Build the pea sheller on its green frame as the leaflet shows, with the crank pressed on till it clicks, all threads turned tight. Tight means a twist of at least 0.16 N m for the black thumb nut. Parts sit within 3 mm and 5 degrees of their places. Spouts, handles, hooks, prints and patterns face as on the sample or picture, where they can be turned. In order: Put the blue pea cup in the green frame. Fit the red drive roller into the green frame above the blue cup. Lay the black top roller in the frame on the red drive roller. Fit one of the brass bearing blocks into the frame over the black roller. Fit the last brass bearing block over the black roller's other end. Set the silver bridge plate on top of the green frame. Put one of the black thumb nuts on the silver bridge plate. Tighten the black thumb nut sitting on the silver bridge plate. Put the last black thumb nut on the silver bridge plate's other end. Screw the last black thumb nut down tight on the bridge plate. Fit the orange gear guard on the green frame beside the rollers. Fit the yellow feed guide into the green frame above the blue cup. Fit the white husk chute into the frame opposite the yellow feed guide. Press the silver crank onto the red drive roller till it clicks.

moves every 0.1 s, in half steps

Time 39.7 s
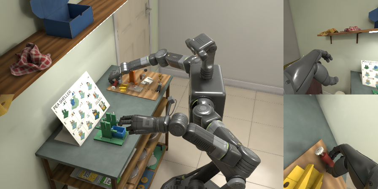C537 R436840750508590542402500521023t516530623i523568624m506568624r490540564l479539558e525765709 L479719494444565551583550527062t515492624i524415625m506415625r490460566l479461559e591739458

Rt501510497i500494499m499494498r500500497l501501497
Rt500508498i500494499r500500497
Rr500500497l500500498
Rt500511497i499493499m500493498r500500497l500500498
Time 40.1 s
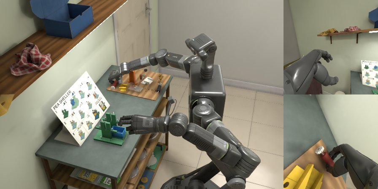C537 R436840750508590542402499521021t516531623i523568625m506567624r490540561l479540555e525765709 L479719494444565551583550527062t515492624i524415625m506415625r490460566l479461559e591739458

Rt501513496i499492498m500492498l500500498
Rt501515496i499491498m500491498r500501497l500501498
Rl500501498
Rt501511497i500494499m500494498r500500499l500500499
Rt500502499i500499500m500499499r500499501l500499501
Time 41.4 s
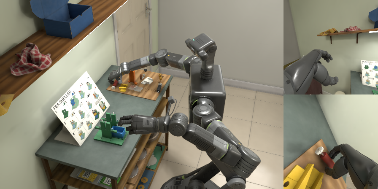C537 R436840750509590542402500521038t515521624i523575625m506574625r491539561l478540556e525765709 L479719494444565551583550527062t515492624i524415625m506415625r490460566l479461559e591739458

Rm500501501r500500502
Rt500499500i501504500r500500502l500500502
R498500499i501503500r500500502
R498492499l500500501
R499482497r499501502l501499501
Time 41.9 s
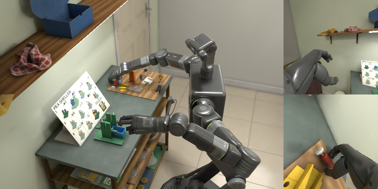C537 R436839749508590542402500521043t515519624i524580625m506575626r491539564l478540559e525764709 L479719494444565551583550527062t515492624i524415625m506415625r490460566l479461559e591739458

R499468497i500498500
R499458496i500495500
R498450493
R498450493
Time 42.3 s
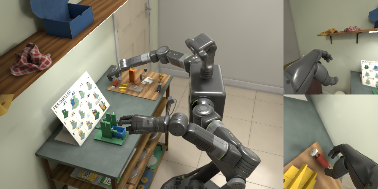C537 R436832749509590542402500521042t515519624i524576625m506575626r490540566l479539559e527760712 L479719494444565551583550527062t515492624i524415625m506415625r490460566l479461559e591739458

R497460495t500499500
R501474498
R500486500
hold
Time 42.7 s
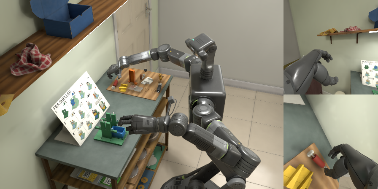C537 R435826748509590542402500521042t515518624i524575625m506575626r490540566l479539559e529757713 L479719494444565551583550527062t515492624i524415625m506415625r490460566l479461559e591739458

hold
hold
R501490498
R501482498
R500474500
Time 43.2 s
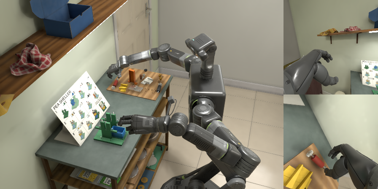C537 R435825748509590542402500521042t515518624i524575625m506575626r490540566l479539559e529757714 L478719494444565551583550527062t515492624i524415625m506415625r490460566l479461559e591739458

R499474502
hold
R500492500
hold
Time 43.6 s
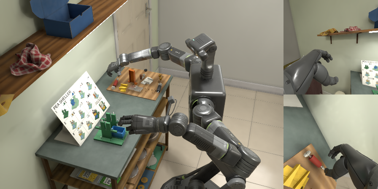C537 R435821748508590542402500521042t515518624i524575625m506575626r490540566l479539559e530755714 L479719494444565551583550527062t515492624i524415625m506415625r490460566l479461559e591739458

hold
hold
B504498500
B515493501
B529487502
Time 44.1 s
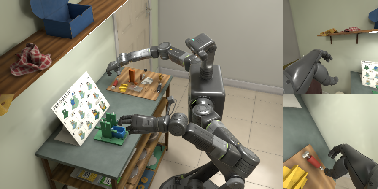C537 R434820748508590542402499521042t515518624i524575625m506575626r490540566l479539559e528755715 L478719495444565551582550527062t515492624i524415625m506415625r490460566l479461559e589739459

B538483503
B536483503
B524488502
hold
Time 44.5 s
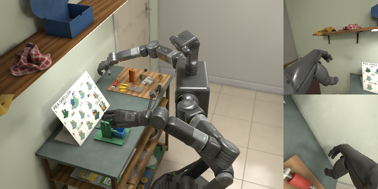C537 R416824757509591541402501520042t515518624i524575625m506575626r490540566l479539559e513755722 L460720505445566550583549527062t515492624i524415625m506415625r490460566l479461559e577739467

hold
hold
hold
hold
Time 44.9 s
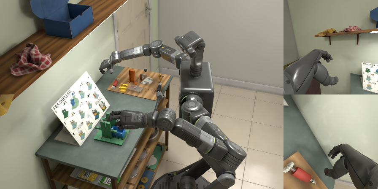C537 R421819755508590542402499520042t515518624i524575625m506575626r490540566l479539559e514755723 L467719501443565551582550528062t515492624i524415625m506415625r490460566l479461559e578740467

hold
hold
hold
hold
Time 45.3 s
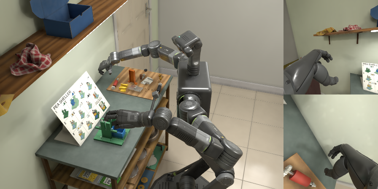C537 R419822756508590542402500520042t515518624i524575625m506575626r490540566l479539559e513755723 L463719503444566550583550527062t515492624i524415625m506415625r490460566l479461559e577739467

hold
hold
R499490497
R500482494
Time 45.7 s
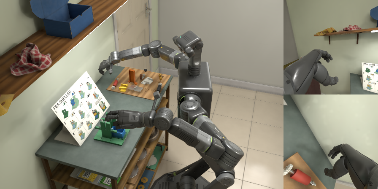C537 R419820755508590542402500520042t515518624i524575625m506575626r490540566l479539559e514755723 L464719502444565551582550527062t515492624i524415625m506415625r490460566l479461559e577739467

R505466485
R514454471
R528444455
R539442439
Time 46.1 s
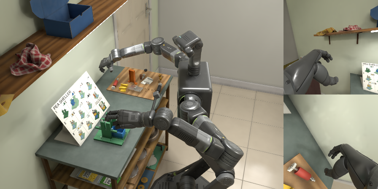C537 R423811749508590542402499520042t515518624i524575625m506575626r490540566l479539559e518751726 L464719503444565551582550527062t515492624i524415625m506415625r490460566l479461559e577739467

R548444434
R548448432
R544456439
R534464448
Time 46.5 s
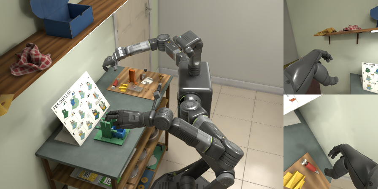C537 R432802736508590542402499520042t515518624i524575625m506575626r490540566l479539559e527747730 L465719502444565551582550527062t515492624i524415625m506415625r490460566l479461559e577739467

R522474465
R514482477
R506492489
hold
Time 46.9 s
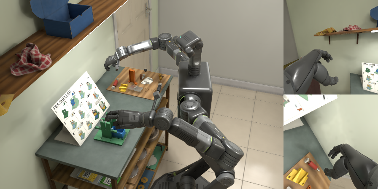C537 R435799732508590542402499520042t515518624i524575625m506575626r490540566l479539559e529746731 L465719502444565551582550527062t515492624i524415625m506415625r490460566l479461559e577739467

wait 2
R500500500
hold
B501504500
B504515499
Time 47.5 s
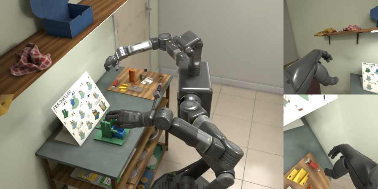C537 R435799732508591542402500520042t515518624i524575625m506575626r490540566l479539559e529746731 L464719502444566550582550527062t515492624i524415625m506415625r490460566l479461559e577739467

B508530499
B511541498
B511544499
B510538499
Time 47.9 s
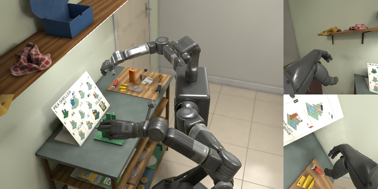C537 R430799717508590542402500520042t515518624i524575625m506575626r490540566l479539559e524746717 L459719488444565551583550527062t515492624i524415625m506415625r490460566l479461559e571740453

B506524499
hold
hold
hold
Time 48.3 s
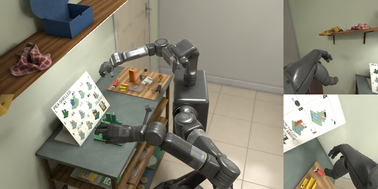C537 R428799712509590542402500521042t515518624i524575625m506575626r490540566l479539559e523746711 L456719482444565551583550527062t515492624i524415625m506415625r490460566l479461559e569739446

hold
hold
hold
hold
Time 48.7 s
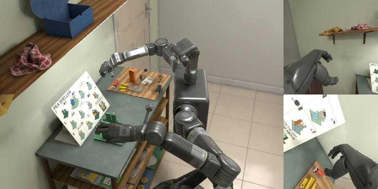C537 R428798712508590542402500520042t515518624i524575625m506575626r490540566l479539559e522746711 L457719482444565551583550527062t515492624i524415625m506415625r490460566l479461559e569739447

hold
hold
hold
hold
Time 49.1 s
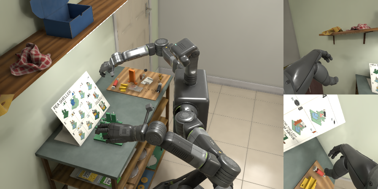C537 R428799712508590542402500521042t515518624i524575625m506575626r490540566l479539559e522746711 L457719483444565551582550527062t515492624i524415625m506415625r490460566l479461559e569739447

R499488497
R497472495
R497446495
R498428499
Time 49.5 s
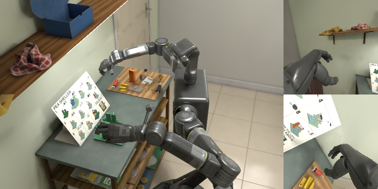C537 R428792712508590542402500520042t515518624i524575625m506575626r490540566l479539559e523745711 L457719483444565551583550527062t515492624i524415625m506415625r490460566l479461559e569739447

R499416502
R501418504
R499436502
R499456502
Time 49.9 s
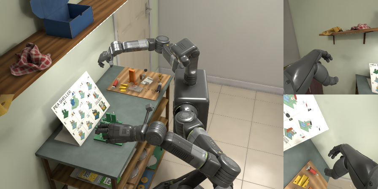C537 R428779712508590542402499521042t515518624i524575625m506575626r490540566l479539559e523741711 L457719483444565551583550527062t515492624i524415625m506415625r490460566l479461559e569739447

R497480501
R499492502
hold
hold
B497498503
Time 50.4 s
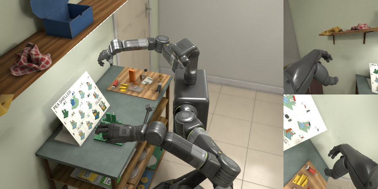C537 R428776712509590542402500520042t515518624i524575625m506575626r490540566l479539559e522740711 L457719483444565551583550527062t515492624i524415625m506415625r490460566l479461559e569739447

B490491512
B479480525
B469469537
B460461545
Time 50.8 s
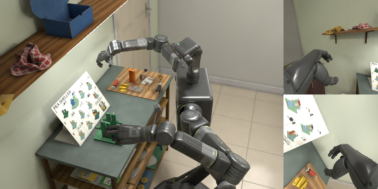C537 R426776709506590543401500514042t515518624i524575625m506575626r490540566l479539559e523740716 L469720482442566548581549532062t515492624i524415625m506415625r490460566l479461559e586739455

B457458549
B457458550
B460460548
B467467540
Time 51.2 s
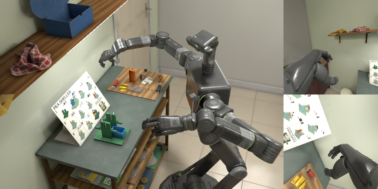C537 R431776709499591542400499500042t515518624i524575625m506575626r490540566l479539559e522740726 L505718490435565538575550543062t515492624i524415625m506415625r490460566l479461559e621739477

B476476529
B486487516
hold
hold
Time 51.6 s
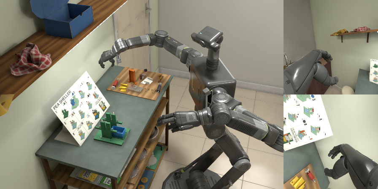C537 R430776708497591542400500495042t515518624i524575625m506575626r490540566l479539559e521740730 L517719494433566534573550547062t515492624i524415625m506415625r490460566l479461559e634739487

hold
hold
hold
hold
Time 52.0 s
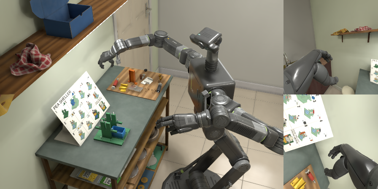C537 R430776707498590543400500495042t515518624i524575625m506575626r490540566l479539559e521740730 L516719492433565535573550547062t515492624i524415625m506415625r490460566l479461559e634739487

hold
hold
hold
R498488499t500501500i500499500m500499500
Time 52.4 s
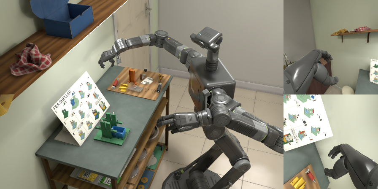C537 R430776708497590543400500495042t515518624i524575625m506575626r490540566l479539559e521740730 L516719493433565535573550547062t515492624i524415625m506415625r490460566l479461559e634739487

R500480506500502500500t500504500i499498500m500497499
R502488530500508500500t500501500i500499500m500499500
R506512557500514500500
R507542578500518500500
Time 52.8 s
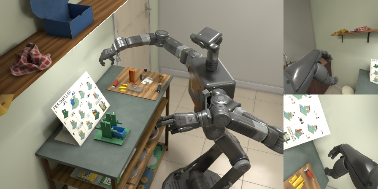C537 R431774711499590543400500498039t515520624i524574625m506574625r490540566l479539559e523740731 L516719493433565535573550547062t515492624i524415625m506415625r490460566l479461559e634739487

R507562585500518500500
R506578582500516500500
R505586578500514500500
R505592571501512498500
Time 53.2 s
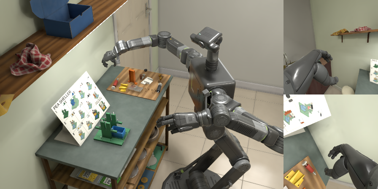C537 R433789729504590542401500511040t515519624i524574625m506574626r490540566l479539559e528745735 L516719493433565535573550547062t515492624i524415625m506415625r490460566l479461559e634739487

R505592567500510500500
R505596561502510501500
R505600554502510501500
R504602546500510500500
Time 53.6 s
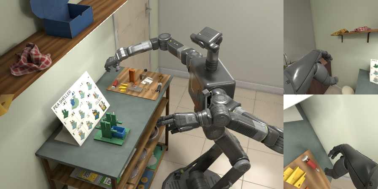C537 R434808741508590543402500518040t515519624i524574625m506574626r490540566l479539559e529749736 L517719493433565535573550547062t515492624i524415625m506415625r490460566l479461559e634739487

R502600537500508500500
R502586526
R501572517
R501550511e490508492
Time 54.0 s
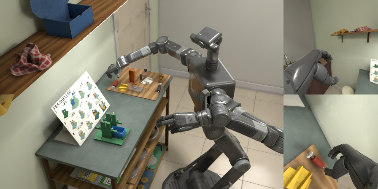C537 R435825747509590542402500521040t515519624i524574625m506574626r490540566l479539559e527754734 L516719493433565535573550547062t515492624i524415625m506415625r490460566l479461559e634739487

R501532504
R498514499
hold
hold
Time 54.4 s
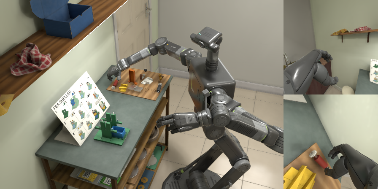C537 R435830748509590542402500521040t515519624i524574625m506574626r490540566l479539559e526755733 L516719493433565535573550547062t515492624i524415625m506415625r490460566l479461559e634739487

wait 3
R498498499
hold
hold
R499508502
R503518505
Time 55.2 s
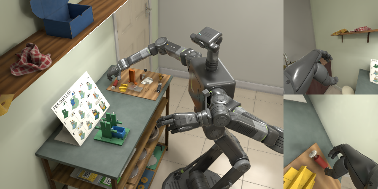C537 R435831748509590542402500521040t515519624i524574625m506574626r490540566l479539559e525755733 L516719493433565535573550547062t515492624i524415625m506415625r490460566l479461559e634739487

R502528507
R501532504
R501530504
R501526503t500502500i500497500m500498500
